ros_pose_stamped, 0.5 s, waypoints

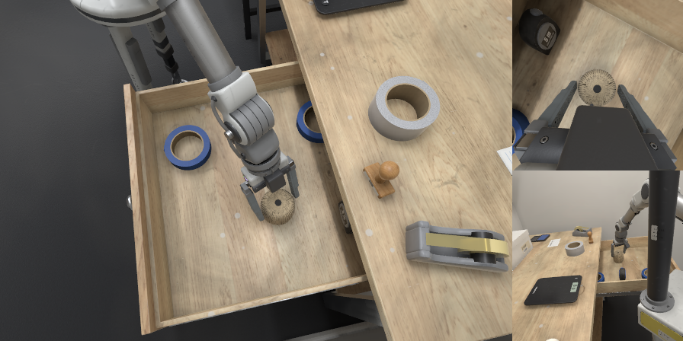R 307 649 64, 15 34 -93, 92 -40 0, 80. Camera 462 718 716, -28 -21 -94, -55 84 -3
pose: {position: {x: 0.3074, y: 0.6491, z: 0.0635}, orientation: {x: -0.822, y: -0.537, z: -0.158, w: 0.105}}
gripper: {position: 0.0795}

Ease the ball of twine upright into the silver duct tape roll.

pose: {position: {x: 0.3074, y: 0.6490, z: 0.0638}, orientation: {x: -0.822, y: -0.536, z: -0.158, w: 0.105}}
gripper: {position: 0.0636}
